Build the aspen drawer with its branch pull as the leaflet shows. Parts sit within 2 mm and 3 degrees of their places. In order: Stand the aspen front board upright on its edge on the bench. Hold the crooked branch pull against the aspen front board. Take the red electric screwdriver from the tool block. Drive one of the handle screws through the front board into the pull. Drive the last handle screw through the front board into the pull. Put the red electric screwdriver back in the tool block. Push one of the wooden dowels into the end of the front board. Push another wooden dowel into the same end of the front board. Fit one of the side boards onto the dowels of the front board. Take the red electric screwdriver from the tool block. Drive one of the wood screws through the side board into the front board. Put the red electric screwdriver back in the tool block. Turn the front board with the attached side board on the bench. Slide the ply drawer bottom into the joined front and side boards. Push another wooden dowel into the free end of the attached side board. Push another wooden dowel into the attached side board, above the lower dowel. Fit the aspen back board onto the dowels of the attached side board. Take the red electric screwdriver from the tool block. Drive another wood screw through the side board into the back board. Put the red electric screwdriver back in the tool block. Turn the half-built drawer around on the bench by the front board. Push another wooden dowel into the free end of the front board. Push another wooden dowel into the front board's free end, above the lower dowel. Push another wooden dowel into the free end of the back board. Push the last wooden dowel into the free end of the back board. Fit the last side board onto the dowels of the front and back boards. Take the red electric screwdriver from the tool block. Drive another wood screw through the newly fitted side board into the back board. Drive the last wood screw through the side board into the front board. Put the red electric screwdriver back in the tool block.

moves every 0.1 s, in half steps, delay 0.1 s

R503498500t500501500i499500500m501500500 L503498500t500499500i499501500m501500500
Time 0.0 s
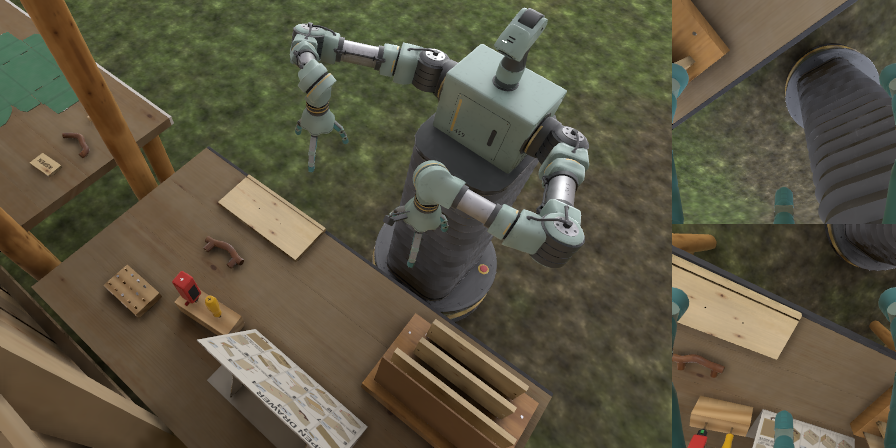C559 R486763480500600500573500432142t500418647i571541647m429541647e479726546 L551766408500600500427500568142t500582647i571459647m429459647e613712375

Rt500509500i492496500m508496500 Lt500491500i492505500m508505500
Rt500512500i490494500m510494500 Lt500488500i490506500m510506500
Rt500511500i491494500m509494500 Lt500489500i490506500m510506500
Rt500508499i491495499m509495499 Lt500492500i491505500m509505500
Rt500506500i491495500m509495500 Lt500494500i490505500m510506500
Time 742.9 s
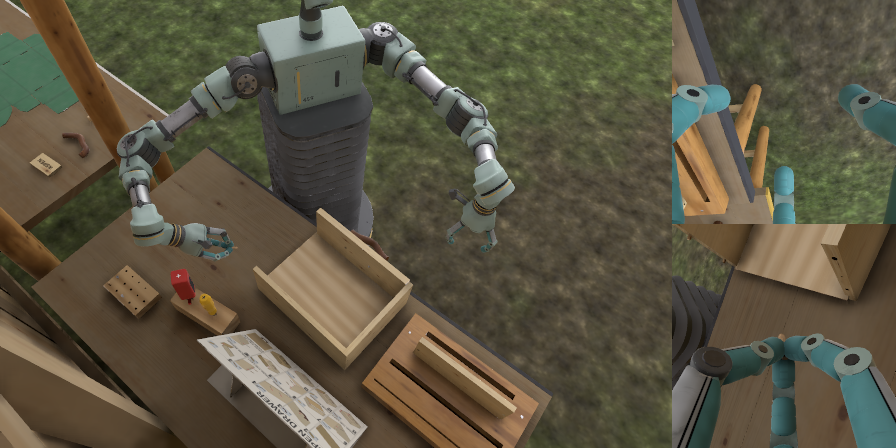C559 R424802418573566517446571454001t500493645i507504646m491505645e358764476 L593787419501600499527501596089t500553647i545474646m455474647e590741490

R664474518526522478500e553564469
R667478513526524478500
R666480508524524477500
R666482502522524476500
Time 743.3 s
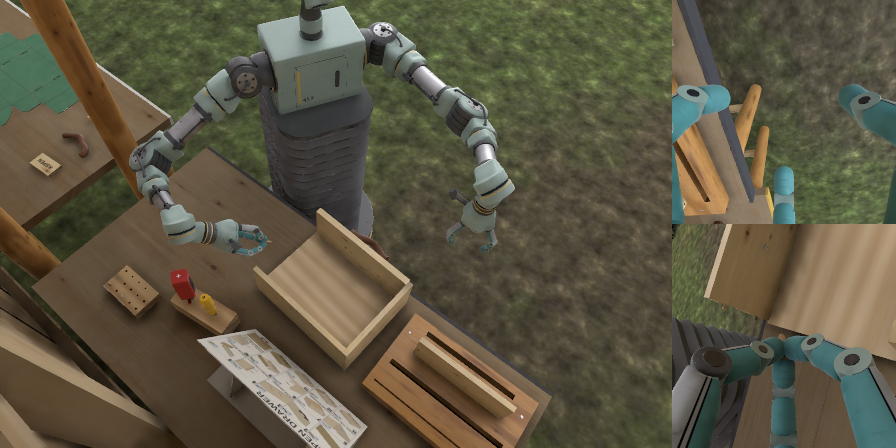C559 R449798421581556517450582471001t500492645i507504646m491505645e364773472 L593787419501600499527501596089t500553647i545474646m455474647e590741490

R666482497519524473500
R666484493519524469500e597586471
R666486491518522464500e609592478
R663488488517522462500e618596483
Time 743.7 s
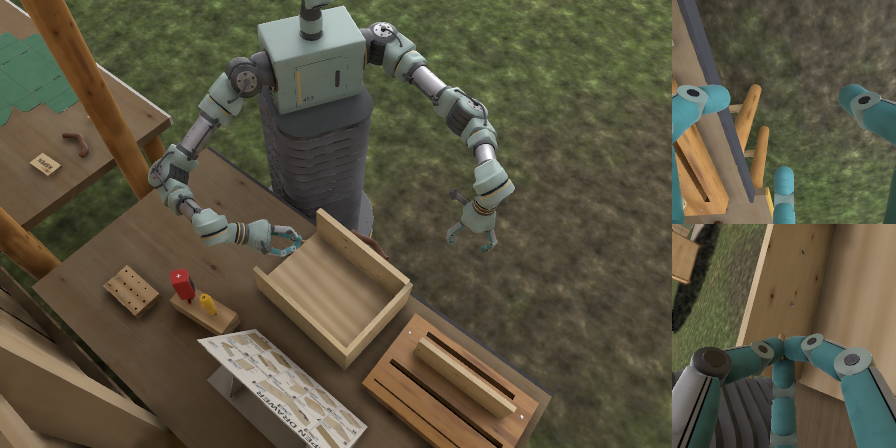C559 R474796420590542512460590486001t500493645i507504646m491505645e375783467 L593787419501600499527501596089t500553647i545474646m455474647e590741490

R654488484515520461500e621590491
R629490487511518466500
R598492490508514473500
R560494495505510482500
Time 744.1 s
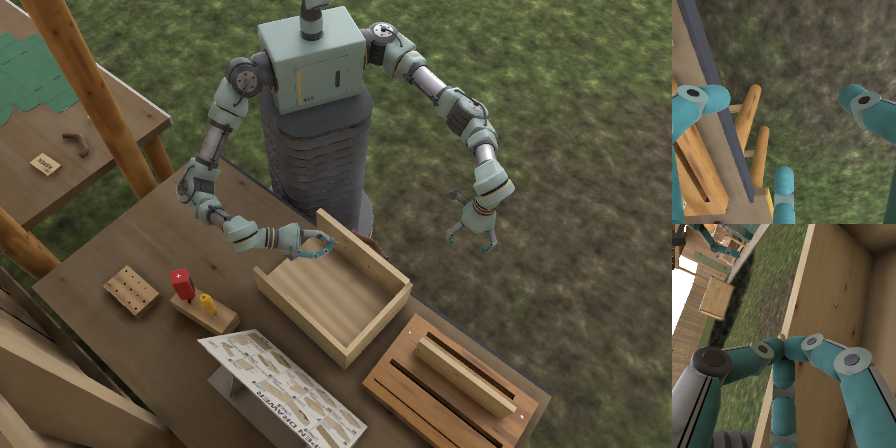C559 R496794417597523506477597496001t500492645i507504646m491505645e392796465 L593787419500600499527501596089t500553647i545474646m455474647e590741490

R530496499
hold
hold
hold
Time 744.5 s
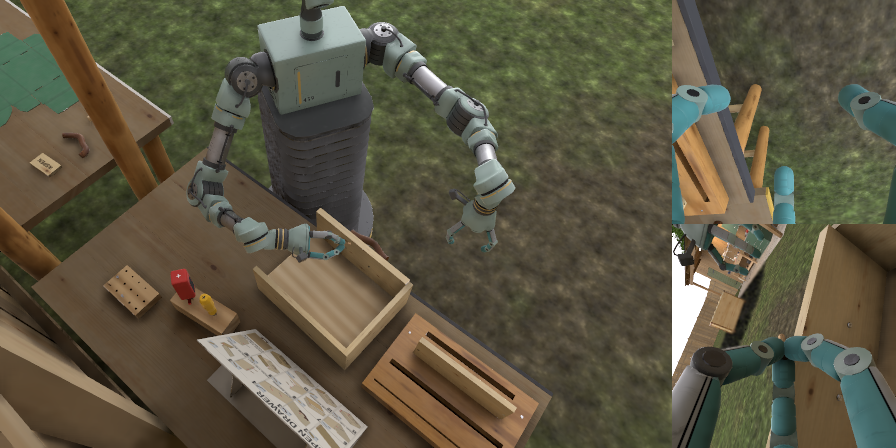C559 R502794416598518503482598499001t500493645i507504646m491505645e398801466 L593787419500600499527501596089t500553647i545474646m455474647e590741490

hold
hold
R499498502
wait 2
B500500499
R499498502 B500501491
B499503477
Ri490496494m509496495 B499506459
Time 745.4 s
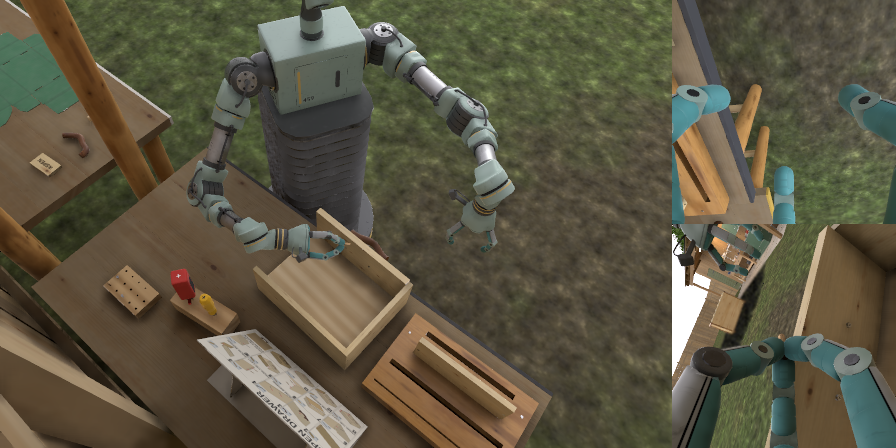C559 R501794416598518502482598499001t500493645i507504646m491505645e398801466 L592787419500600499528501596089t500553647i545474646m455474647e590741489

B499508444
B499509432
B499510426
B499510425
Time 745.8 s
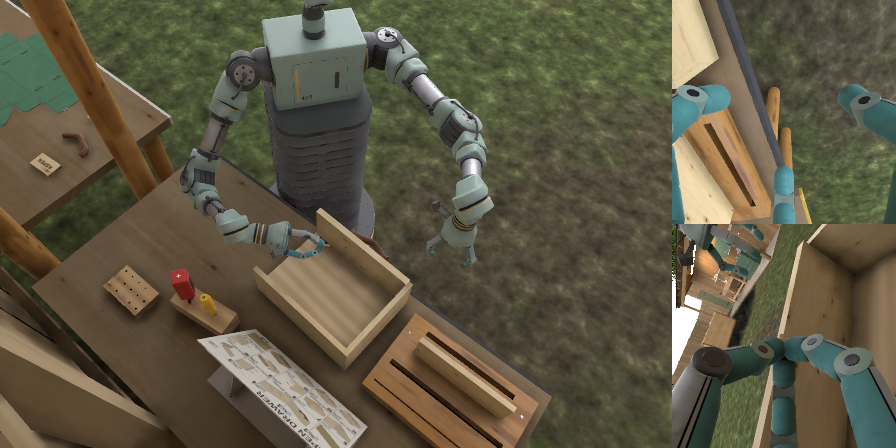C559 R484794415598518488482598501001t500493645i507504645m491505645e389801480 L575787405500600499541501591089t500553647i545474646m455474647e582741475

B499510430
B499508439
B499507452
B499504467
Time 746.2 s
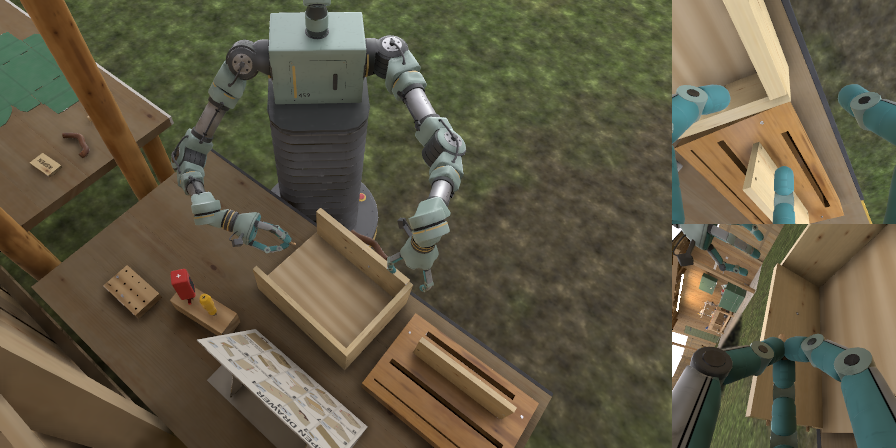C559 R461794419594518469483598504001t500493645i507504645m491505645e380801500 L548787391500600499558501581089t500553647i545474646m455474647e569741458

B499502484
B501500488
B503500478
B505501459
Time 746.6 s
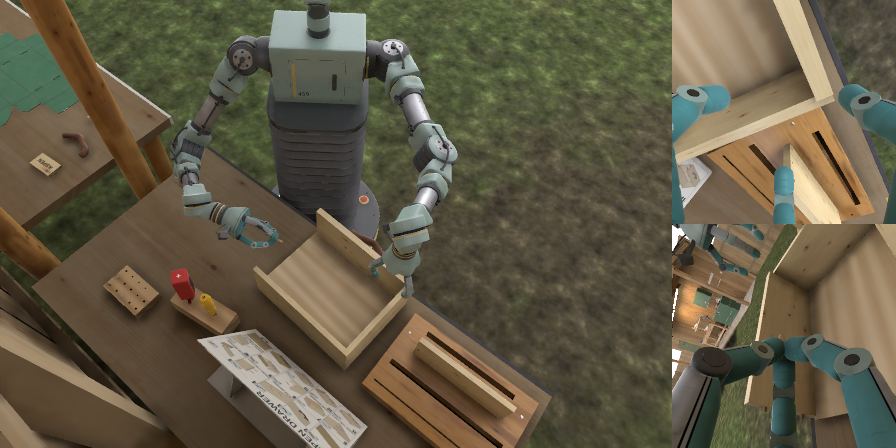C559 R454794421591518463483598506001t500493645i507504645m491505645e378801507 L539787388500600499563501578089t500553647i545474646m455474647e564741453

B507501444
B508501433
B509501427
B509501425
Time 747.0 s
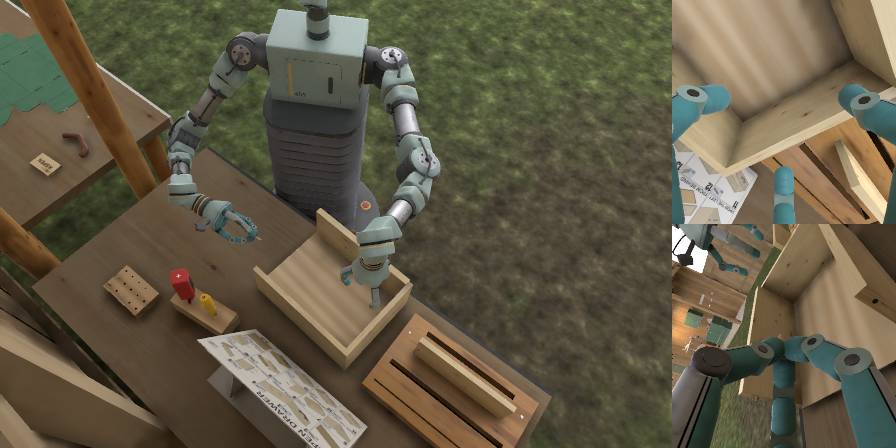C559 R436794424585518451484598508001t500493645i507504645m491505645e373801520 L515788379500600499573501568089t500553647i545474646m455474647e549741441

B509501429
B507500438
B505500452
B504500468
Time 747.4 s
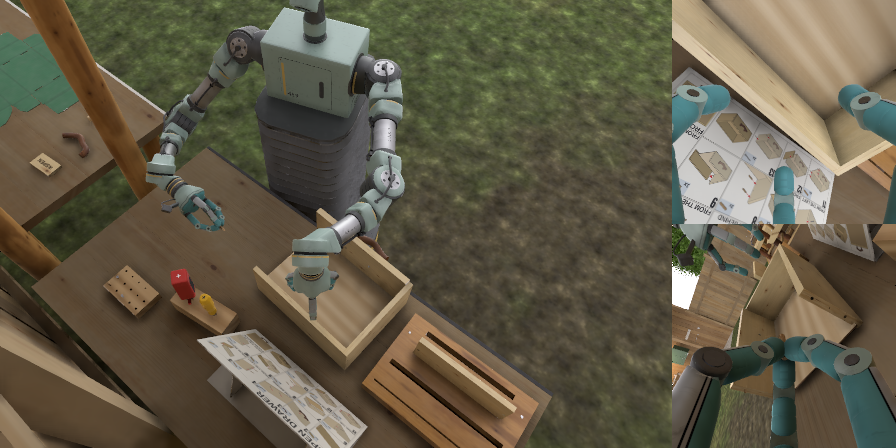C559 R411794433574518435486598511001t500493645i507504645m491505645e369801540 L480788373500600499585501552089t500553647i545474646m455474647e526741427

B502501485
hold
hold
hold
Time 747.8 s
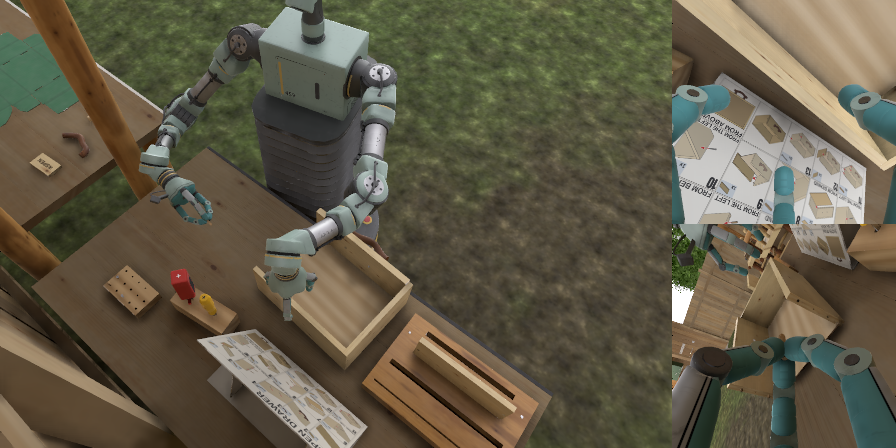C559 R404794437570518431487598512001t500493645i507504645m491505645e368801546 L469787373500600499588500547089t500553647i545474646m455474647e518741424

hold
hold
R510510493 L500498504500508500500
R523526483 L501500506500520500500
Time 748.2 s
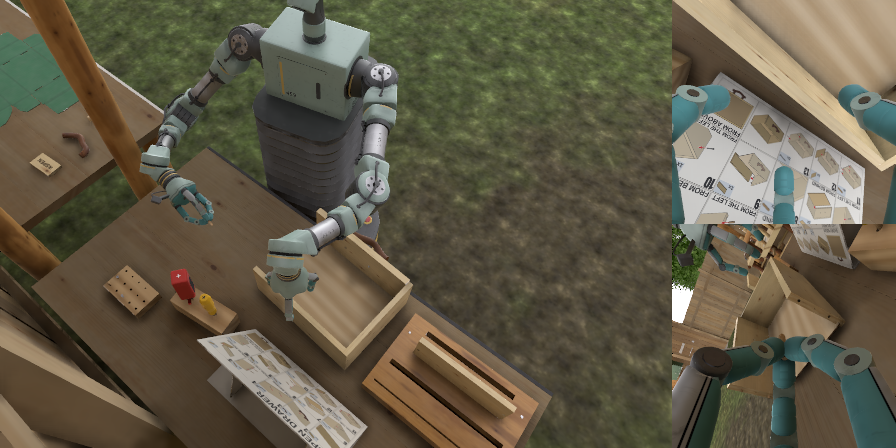C559 R404794437570518431487598512001t500493645i507504645m491505645e368801545 L470787373500600499588501547089t500553647i545474646m455474647e518741424

R544552466 L498502510500538500500
R560576450 L495504513500554500500
R572594438500498500500 L492506515500566500500
R580606430 L490508516500574500500
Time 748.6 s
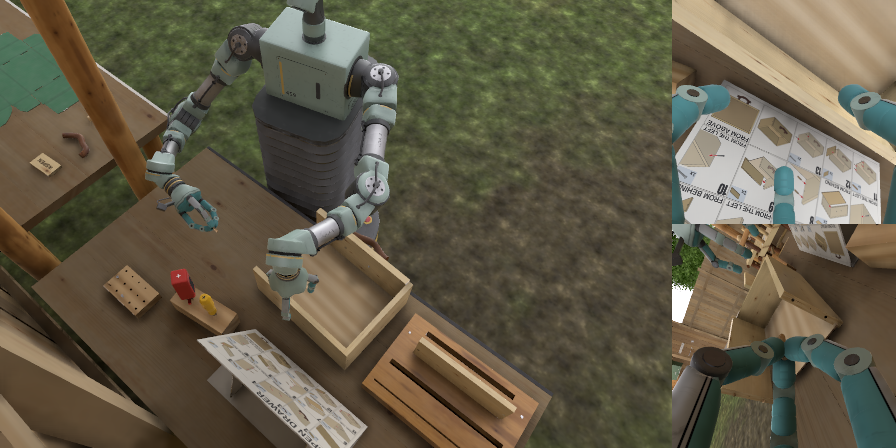C559 R409800433570518431487598512001t500493645i507504645m491505645e372804542 L469788374500600499594501534089t500553647i545474646m455474647e518742424

R585610427500498500500 L490508516500578500500
R585610427 L490508516500580500500
R581602433 L491506518500580500500
R573588439500500500500 L491508518500580500500
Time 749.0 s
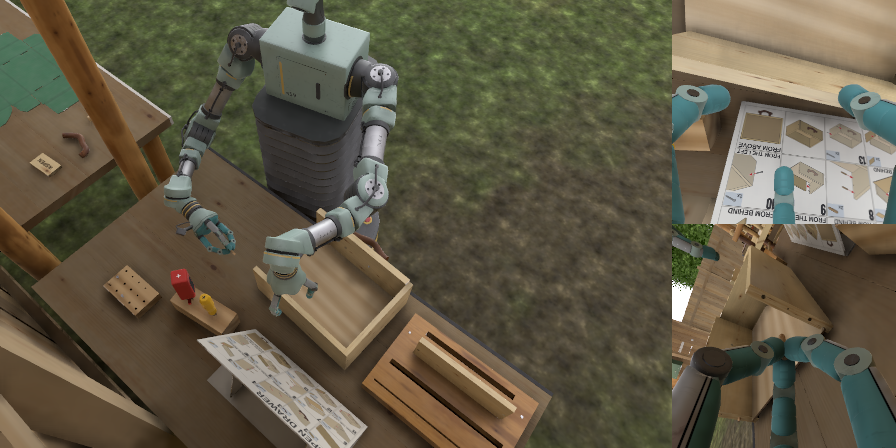C559 R420816422571517432487599511001t500493645i507504645m491505645e385810532 L468790376499600499600501496089t500553647i545474646m455474647e518745425

R559566451 L489506518497580499500
R547546463 L491508518499580498500
R532528474 L488508517499580498500
R521516484 L488506517500580500500
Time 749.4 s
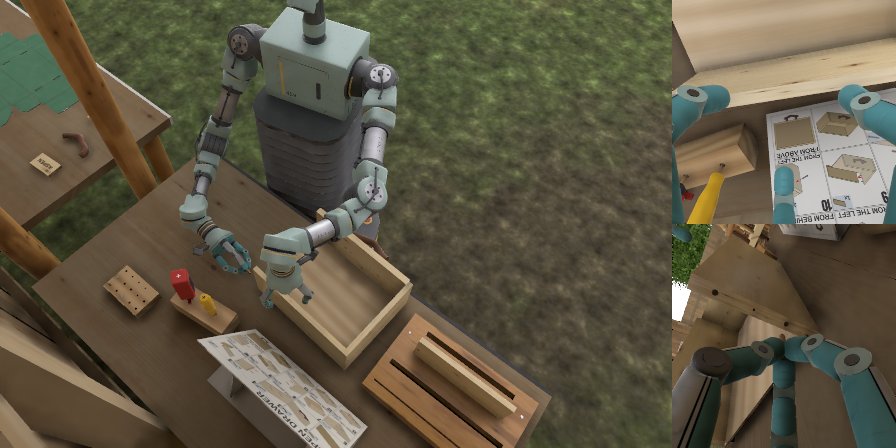C559 R430828413571517432487599511001t500493645i507504645m491505645e396813523 L466791378500600499590500456089t500553647i545474646m455474647e517748425

L488506517500580500500
L489506518500580500500
Rt499506497i491496495m510495495 L489508518500580500500
L489506518500580500500
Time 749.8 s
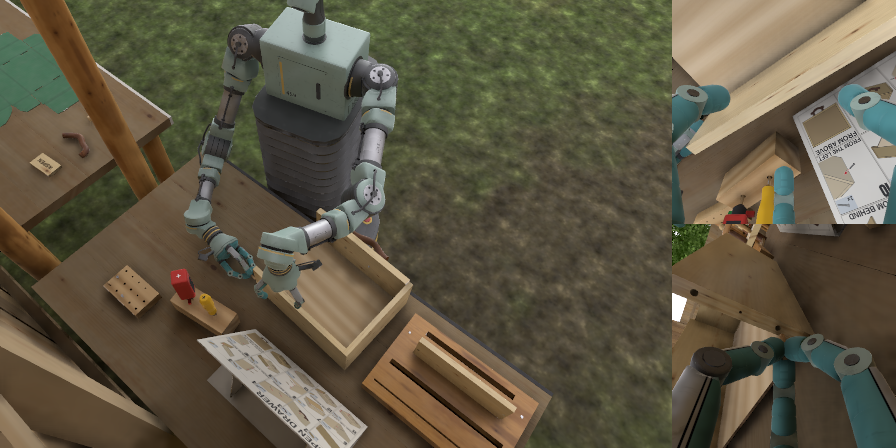C559 R433831411571517432487599511001t500493645i507504645m491505645e399813521 L464793380500600500564500423089t500553647i545474646m455474647e516751426

R501496502 L488506517500580500500
L490508516499580498500
L490506516498580501500
L489506518498580501500
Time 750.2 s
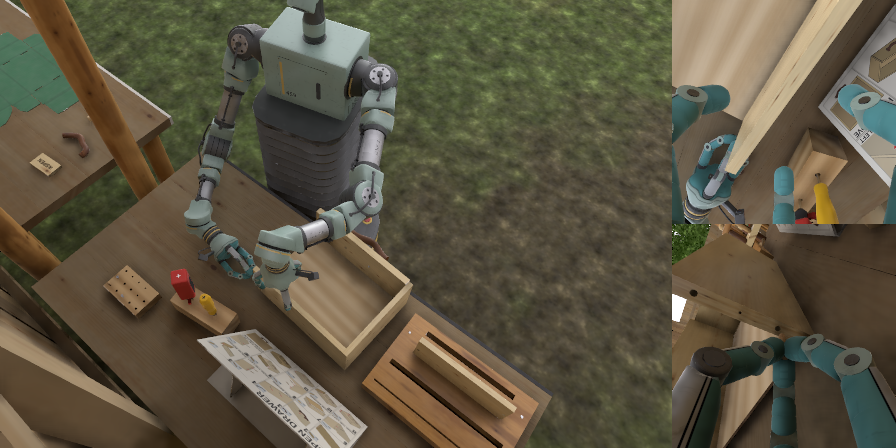C559 R433831411571517432487599511001t500493645i507504646m491505646e399813521 L462794382500600500528500404089t500553647i545474646m455474647e515753426

L489506518500580500500
L489508518499580498500
L488508517499580498500
L490508516500580500500
